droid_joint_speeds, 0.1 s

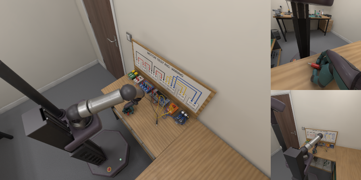R joints 25 76 29 84 -26 75 -113, 378 -44 817, -33 -37 -87, -74 67 0, 9, tips 17 30 107, 17 65 108, 7 43 74, -10 40 66, -21 39 59. Torso joints 778. Base. Camera 174 -523 1862, 33 50 -80, 78 -62 -7

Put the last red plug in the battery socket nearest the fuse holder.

[0.00, 0.00, 0.00, 0.00, 0.00, 0.00, 0.00, 0.90, 0.002, 0.016, -0.002, 0.006, -0.024, 0.000, 0.000, 0.000, 0.000, 0.000, 0.000, 0.000, 0.000, 0.000, 0.000, 0.000, 0.000, 0.000, 0.00]
